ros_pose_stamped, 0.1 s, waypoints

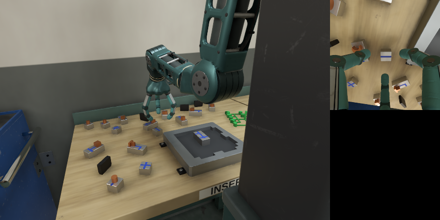R 459 72 83, 0 0 -100, -99 15 0, 66, tips 0 -41 152, 36 21 152, -35 20 152. Base. Camera -218 223 366, 90 -23 -36, -27 -96 -5
pose: {position: {x: 0.4587, y: 0.0717, z: 0.0834}, orientation: {x: -0.652, y: 0.759, z: 0.001, w: 0.001}}
gripper: {position: 0.0658}
thumb: {thumb_x: 0.0000, thumb_y: -0.0414, thumb_z: 0.1521}
index: {index_x: 0.0358, index_y: 0.0207, index_z: 0.1522}
middle: {middle_x: -0.0354, middle_y: 0.0204, middle_z: 0.1521}
base: {forward: 0.0000, left: 0.0000, turn_left: 0.000}

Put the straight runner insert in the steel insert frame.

pose: {position: {x: 0.4587, y: 0.0717, z: 0.0534}, orientation: {x: -0.648, y: 0.762, z: 0.001, w: 0.001}}
gripper: {position: 0.0672}
thumb: {thumb_x: 0.0000, thumb_y: -0.0413, thumb_z: 0.1521}
index: {index_x: 0.0353, index_y: 0.0205, index_z: 0.1523}
middle: {middle_x: -0.0356, middle_y: 0.0206, middle_z: 0.1521}
base: {forward: -0.0002, left: 0.0000, turn_left: 0.000}
